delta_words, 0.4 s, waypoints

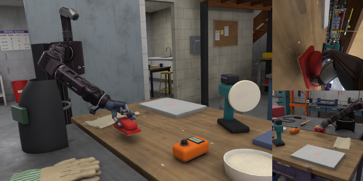R -60 295 865, 39 66 -65, 86 0 51, 41, tips 13 13 104, 20 69 106, 6 66 105, -8 35 47, -18 34 43. Camera 363, -1 18 98, 100 6 0

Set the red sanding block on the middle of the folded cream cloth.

R left 21 up 7 away 66 ccw 4 close 14t504537487i498477495m499479493r500500500l500500500
